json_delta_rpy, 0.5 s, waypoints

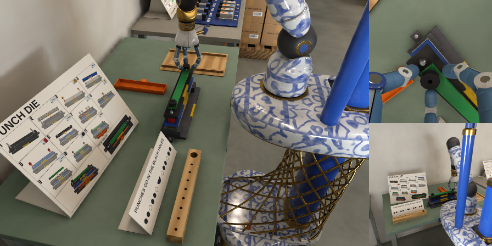R 421 -123 961, -1 0 -100, -33 94 0, 37, tips 0 -26 147, 23 13 146, -23 14 147. Base. Camera 233 854 1530, 15 -73 -66, -98 -20 0

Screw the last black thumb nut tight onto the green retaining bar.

{"arm": {"position": {"x": 1.2, "y": 1.6, "z": -2.1}, "rotation": {"roll": 0.0, "pitch": 0.0, "yaw": -0.4}, "grip": 0.18, "thumb": {"thumb_x": 0.0, "thumb_y": 7.6, "thumb_z": 0.1}, "index": {"index_x": -5.4, "index_y": -2.8, "index_z": 0.1}, "middle": {"middle_x": 6.0, "middle_y": -4.1, "middle_z": 0.1}}, "base": {"forward": 0.0, "left": 0.5, "turn_left": 0.0}}
